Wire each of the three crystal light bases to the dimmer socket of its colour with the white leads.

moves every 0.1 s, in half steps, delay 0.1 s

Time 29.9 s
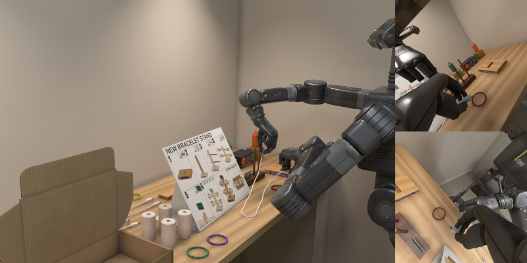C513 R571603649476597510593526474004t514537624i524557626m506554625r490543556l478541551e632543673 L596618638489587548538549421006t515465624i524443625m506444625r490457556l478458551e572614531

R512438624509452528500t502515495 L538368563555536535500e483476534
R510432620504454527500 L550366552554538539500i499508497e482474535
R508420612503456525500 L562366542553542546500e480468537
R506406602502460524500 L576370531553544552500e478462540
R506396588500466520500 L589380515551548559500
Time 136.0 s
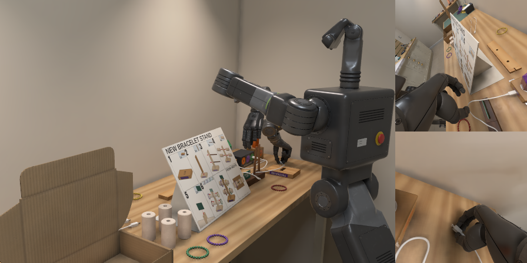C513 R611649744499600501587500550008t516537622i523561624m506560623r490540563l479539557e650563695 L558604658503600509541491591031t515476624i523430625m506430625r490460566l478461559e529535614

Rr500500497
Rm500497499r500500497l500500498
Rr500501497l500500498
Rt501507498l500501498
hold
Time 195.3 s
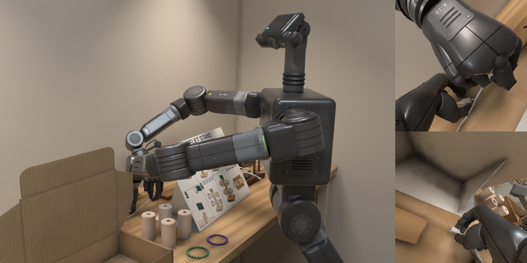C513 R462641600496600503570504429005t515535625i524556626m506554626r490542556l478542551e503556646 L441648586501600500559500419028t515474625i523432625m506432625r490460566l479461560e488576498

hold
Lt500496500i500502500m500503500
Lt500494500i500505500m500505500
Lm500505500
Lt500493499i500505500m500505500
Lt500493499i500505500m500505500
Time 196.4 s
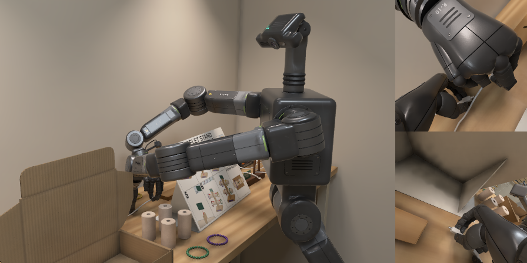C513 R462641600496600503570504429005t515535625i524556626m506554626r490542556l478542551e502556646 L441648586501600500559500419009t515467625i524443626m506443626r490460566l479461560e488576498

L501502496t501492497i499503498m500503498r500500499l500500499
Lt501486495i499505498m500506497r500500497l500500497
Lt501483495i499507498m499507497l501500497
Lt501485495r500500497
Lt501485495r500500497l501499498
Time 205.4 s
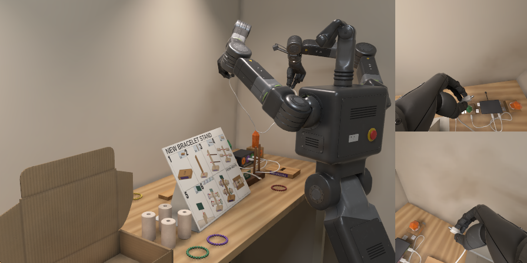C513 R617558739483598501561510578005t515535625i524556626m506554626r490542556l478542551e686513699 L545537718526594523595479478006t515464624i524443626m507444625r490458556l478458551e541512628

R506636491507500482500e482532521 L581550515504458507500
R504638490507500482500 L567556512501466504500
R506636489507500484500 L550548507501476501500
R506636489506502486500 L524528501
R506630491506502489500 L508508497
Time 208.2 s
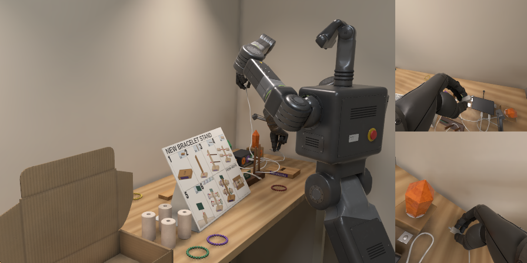C513 R603636751498600498563503578005t515535625i525555626m507554626r490543556l478542551e654553709 L560549722516594530598482503006t515464624i524443626m507444625r490458556l478458551e551515635

R465520521
R476508513
R486502509
R494496503500500500500
hold
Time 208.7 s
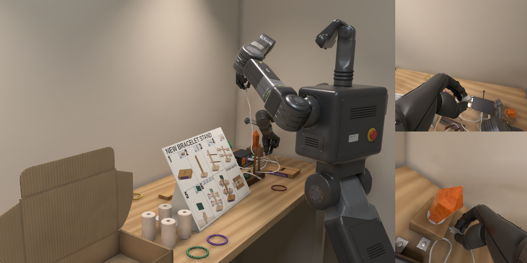C513 R596640756498600498563503578005t515535625i525555626m507554626r490543556l478542551e647557707 L560549722516594530598482503006t515464624i524443626m507444625r490458556l478458551e551515635

R500498497
hold
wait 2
R499496499
R496496501
R494496503
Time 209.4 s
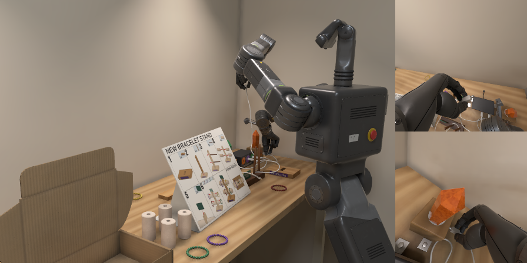C513 R596640756498600498563503578005t515535625i525555626m507554626r490543556l478542551e647558707 L560549722516594530598482503006t515464624i524443626m507444625r490458556l478458551e551515635

R493498501
R493496501
R492496503501500501500
R490496504
R487496504
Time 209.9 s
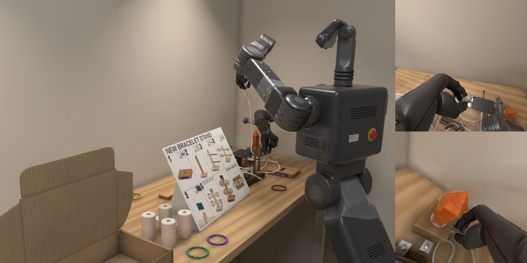C513 R595640758498600498563503577004t515535624i525555626m507554626r490543556l478542551e645559706 L560548722516594530598482503006t515464624i524443626m507444625r490458556l478458551e551515635

hold
hold
hold
R489494500t505530487i496484493m498485492
R484494499t505532486m498484492
R480492500501498504500m498484491
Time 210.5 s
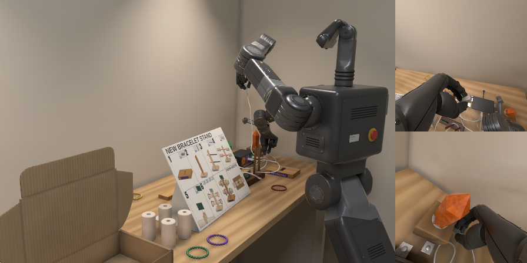C513 R595640758498600498563502577004t513535624i525555626m507554626r490543556l478542551e643559706 L560548722516594530598482503006t515464624i524443626m507444625r490458556l478458551e551516635

R477492503t505532485i494484493
R480494503
hold
Ri498481492
hold
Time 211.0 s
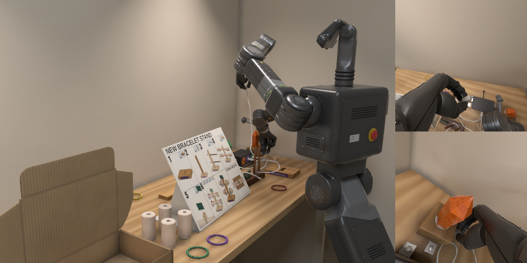C513 R593640759498600498563503578004t512536624i521556626m504555626r490543556l478542551e642560705 L560548721516594530598482503006t515464624i524443626m507444625r490458556l478458551e551516635

hold
R493498499501500501500
R497498497500500500500i492483492m500484491
R503500494
R507500493
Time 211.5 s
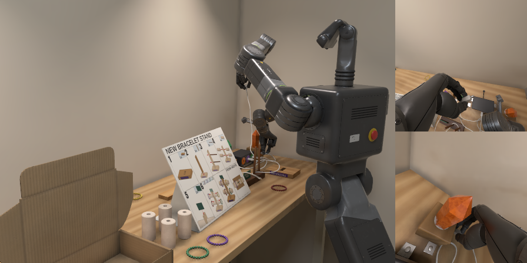C513 R594640758498600498564503577004t514536624i525555626m507554626r490543556l478542551e643560706 L560549722516594530598482503006t515464624i524443626m507444625r490458556l478458551e551516635

R503498494
hold
hold
hold
hold
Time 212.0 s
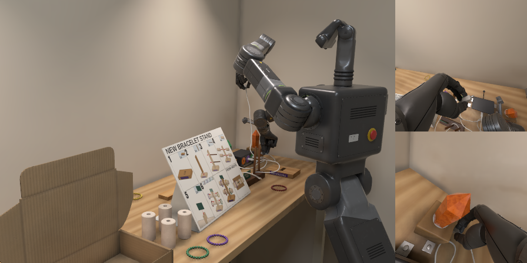C513 R594640758498600498563503577004t516535625i522556626m509554625r490543556l478542551e645559706 L560549722516594530598482503006t515464624i524443626m507444625r490458556l478458551e551515635

hold
Rt502526490i498485494m496488494l500500499
R503498497t501524491i499486495
Rt502526490i498485494
Rt502529488i497484493m497486493
Rt503532486i496482493m498485492
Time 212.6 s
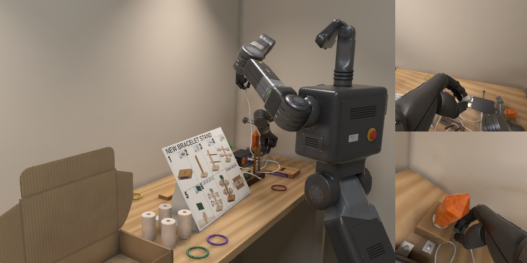C513 R594640758497600498563503577004t516535625i524555626m505553625r490543556l478542550e645559706 L560549722516594530598482503006t515464624i524443626m507444625r490458556l478458551e551515635

R504500496t503533485i496482492m500485492
hold
Rt502534484
hold
R501500499t501530486i496485493m500489493l500500501
R497500500t499515494i498497497m501500498r500500503
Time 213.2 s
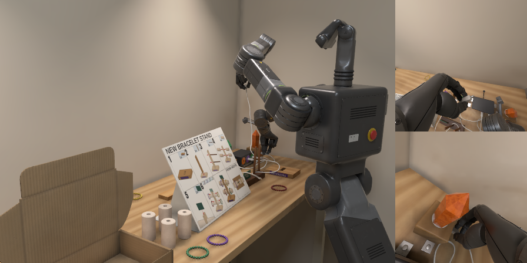C513 R594640758498600498563503578003t517535625i524555626m504551624r490543556l478542550e645559706 L560548722516594530598482503006t515464624i524443626m507444625r490458556l478458551e551515635

Rt498496498i500510499m502514500r500498505l501498505
Rt499489500i501515500m504519502r500497508l501497508
R503486500t499487500i500514500m502519502
R506466497i500507500m501508501r500499505
R511444491499506501500t500497500i500501500r500500502 L503518494501494499500
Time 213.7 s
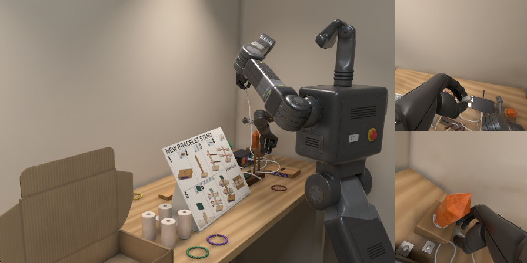C513 R594639758498600498563503577031t515525624i524570626m506571625r490540564l478539559e645557707 L560549722516594530598482503006t515464624i524443626m507444625r490458556l478458551e551515635

R520428483497516503500 L510552490504484493500
R527428479493530504500m500499500 L517592489507474487500
R528438477490544507500 L518620487508462483500
R528458477489554511500 L520634489511456480500e469578520
R528472480490556513500 L521636487514452480500e470586519
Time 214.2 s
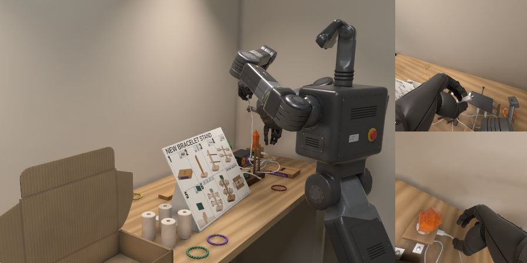C513 R600623754492600494580510560032t515523624i524570626m506570625r490540566l478539559e652549708 L564569720517591538594473522006t515464624i524443626m507444625r490458556l478458551e545526637

R525484483490556513500 L521632487517450480500e476584516
R523490483492558514500 L524632487518450482500
R521498482494558514500 L523634486520450483500
R521502482496558516500 L524640484523452486500
R520506483496558516500 L524642487523454489500e504610510
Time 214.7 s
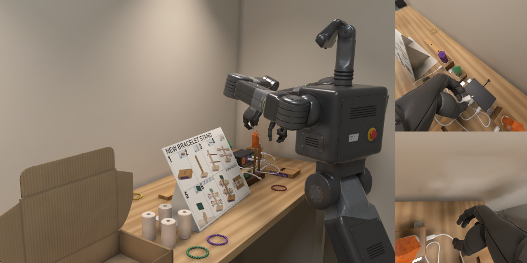C513 R605621750477597496596523513032t515523624i524570626m506570625r490540566l478539559e658550710 L569603719510581558572454552006t515464624i524443626m507444625r490458556l478458551e541547641

R520506483497556517500 L524640490520460491500e513642504
R517508483500550514500 L521628490516466493500e520642497
R515508484501544513500 L516610490513474496500e525620491
R510504487500530508500 L510574493510482499500e523578491
R504500493501514504500 L506536494
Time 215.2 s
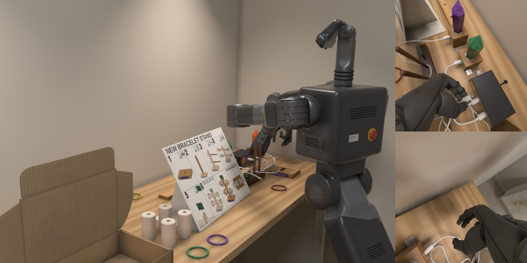C513 R610623747465593508589536471032t515523624i524570626m506570625r490540566l478539559e668552711 L574635718495571570551442563006t515464624i524443626m507444625r490458556l478458551e545577640

R500500494500504500500
hold
hold
R500496497
hold
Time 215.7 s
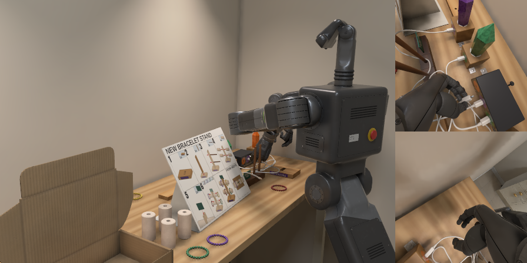C513 R610623747465593509588536468032t515523624i524570626m506570625r490540566l478539559e668552711 L574637718494570571550441563006t515464624i524443626m507444625r490458556l478458551e546578640

hold
R499496499
L500496497
hold
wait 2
L500456497
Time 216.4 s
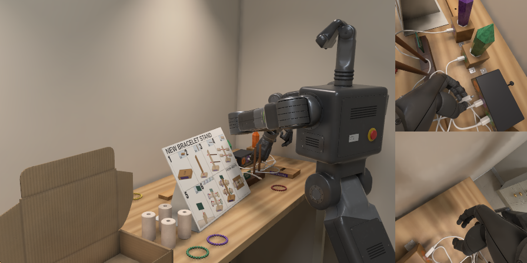C513 R610623747465593509588536468032t515523624i524570626m506570625r490540566l478539559e668552711 L574637718494571571550441563006t515464624i524443626m507444625r490458556l478458551e546578640

L500412497499500501500
L499374499499498504500
L501366499496498507500e506422517
L504380499492496511500e520410520
L506416500489492514500
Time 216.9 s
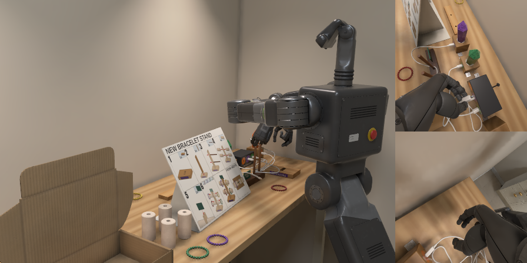C513 R610623747465593509588536468032t515523624i524570626m506570625r490540566l478539559e668552711 L574610718490572568552445566006t515464624i524443626m507444625r490458556l478458551e545561643

L503504500489492514500
L501584501492494511500e538548510
L499620499496496507500e531574503
L500602497499498504500e524562498
L499558496
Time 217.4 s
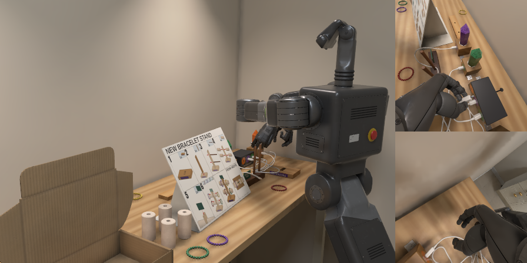C513 R610623747465593509588536468032t515523624i524570626m506570625r490540566l478539559e668552711 L575625718480575563553454572006t515464624i524443626m507444625r490458556l478458551e554568646

R500498494
hold
hold
hold
L497504494496504490500t502479492i497511496m499510495r500499500
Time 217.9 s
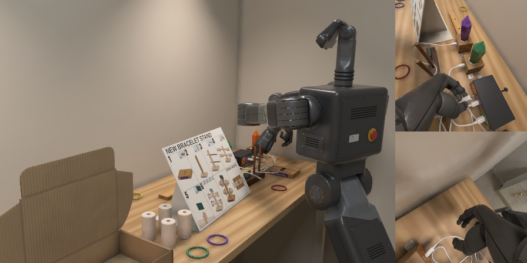C513 R610623747465593509588536468032t515523624i524570626m506570625r490540566l478539559e668552711 L575628718480575563553454571006t515464624i524443626m507444625r490458556l478458551e555570646

L494510489489506480500t502477491
L491514486481508470500i497512495m499511495
L490516484480510463500i498512495
L489518486480512460500
L484522487481512459500t502477491
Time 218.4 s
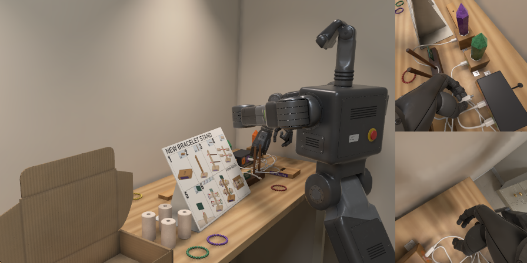C513 R610623747465593509588536468032t515523624i524570626m506570625r490540566l478539559e668552711 L574633715505585552546452574005t515464624i524443626m506445625r490457556l478458551e547572642

L482524490481512459500
L477526494484510462500
L473524502490508473500e499502499
L472522509494506486500
L477510511497502494500
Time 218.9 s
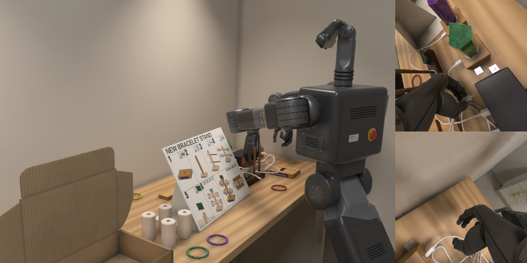C513 R610623747465593509588536468032t515523624i524570626m506570625r490540566l478539559e668552711 L569639715532586540539449577005t515464624i524443626m506445625r490457556l478458551e545574641

L486504506
L493498501
hold
hold
hold
L499496499
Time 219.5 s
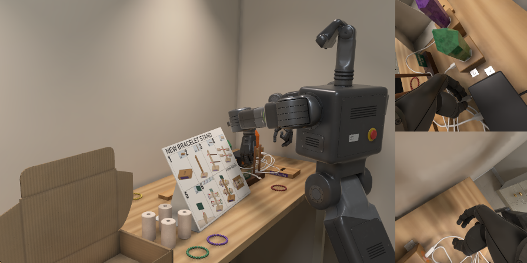C513 R610623747465593509588536468032t515523624i524570626m506570625r490540566l478539559e668552711 L567640716533586540538449577005t515464624i524443626m506445625r490457556l478458551e547574641

L497494500
L496494501
L494496503
L493498501
L490498501
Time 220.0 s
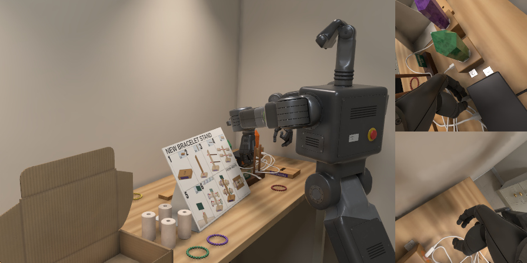C513 R610623747465593509588536468032t515523624i524570626m506570625r490540566l478539559e668552711 L566640717533586540538449577005t515464624i524443626m506444625r490457556l478458551e548574642

L487498501
L486498503
hold
hold
hold
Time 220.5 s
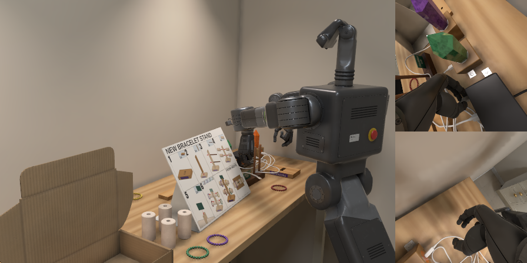C513 R610623747465593509588536468032t515523624i524570626m506570625r490540566l478539559e668552711 L565640718534586539538449577005t514464624i524443626m506444625r490457556l478458551e549574642

L487496501501498501500t504471487i497515493m499514492
L484494504t504470486i497516493m499515492
L482494504503498503500
L480494506
hold
hold
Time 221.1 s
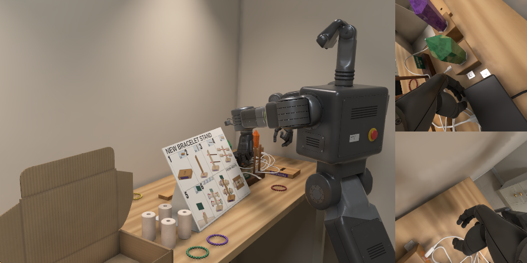C513 R610623747465593509588536468032t515523624i524570626m506570625r490540566l478539559e667552711 L564640718533586540538449577004t514463624i525444625m507444625r490457556l478458551e549573643

L490496501
L497496500501500501500
L503496497
L507496496
L506496494
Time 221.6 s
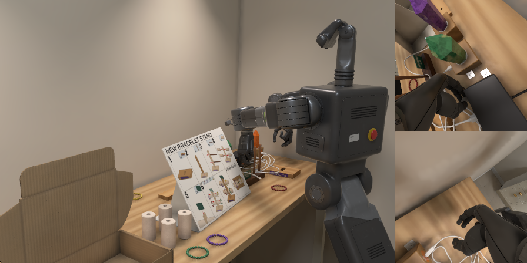C513 R609623747465593509588536468032t515523624i524570626m506570625r490540566l478539559e667552711 L565640718533586540538449577004t515463624i525444625m507445625r490457556l478458551e549574642

L506496494
hold
hold
L500496497t503473488i496514494m498513493l500500501
L496496499t501488495i498503498m499502497r500500503l500500503
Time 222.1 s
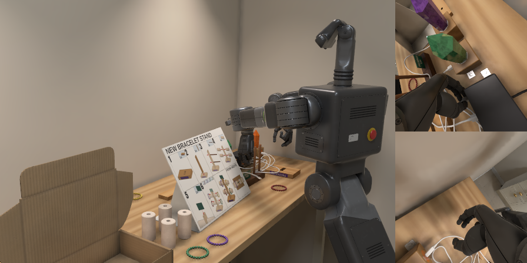C513 R610623747465593509588536468032t515523624i524570626m506570625r490540566l478539559e668552711 L565640718532586540538449577004t516463624i525443625m506445625r490457556l478458551e548574642

L496496499t500506500i500492500m500490500r500503505l501502507
L497494497t500513500i499487500m501486500r500502505l500502504
L493482487t500515501i499487500m500486501l500501502
L491466480t500510500i499493500m500493500r500500502l500500502
L498448479t500503500m500499500r500500502
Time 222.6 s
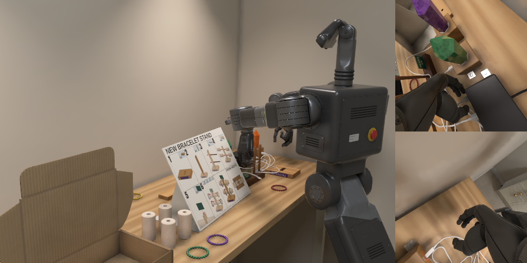C513 R610623747465593509588536468032t515523624i524570626m506570625r490540566l478539559e668552711 L564637717533586540539449577033t515477624i524429625m506429625r490459562l478460557e545572641

L514432483i500501500r500500502
L532414493r500500502l501500501e496448507
L545396503r500500502e514434517
L555390512r500500502l500500501e534426522
L555396515l500501501e545430522
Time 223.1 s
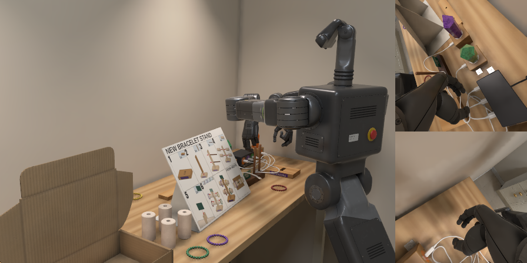C513 R610623747465593509588536468032t515523624i524570626m506570625r490540566l478539559e668552711 L572615717533586540539449577032t515477624i524430625m506430625r490460565l479460559e545559643

L547414515
L535436513
L520462506
hold
hold
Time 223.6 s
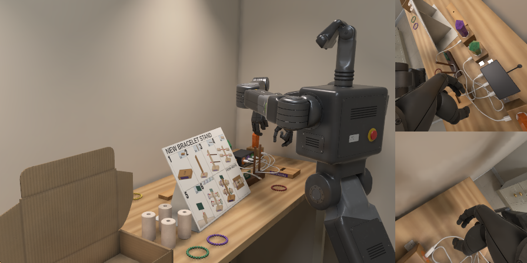C513 R610623747465593509588536468032t515523624i524570626m506570625r490540566l478539559e668552711 L580601720533586540539449577032t515477624i524430625m506430625r490460566l479461560e553551646

hold
hold
hold
hold
hold
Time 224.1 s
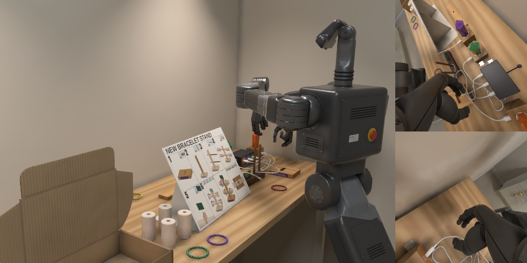C513 R610623747465593509588536468032t515523624i524570626m506570625r490540566l478539559e668552711 L580602720533586540539449577032t515477624i524430625m506430625r490460566l479461560e553551646

hold
hold
hold
hold
hold
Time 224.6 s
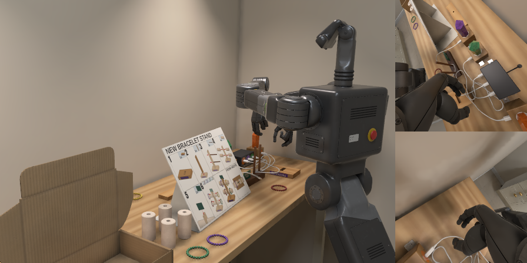C513 R610623747465593509588536468032t515523624i524570626m506570625r490540566l478539559e668552711 L580602720533586540539449577032t515477624i524430625m506430625r490460566l479461560e553551646

done
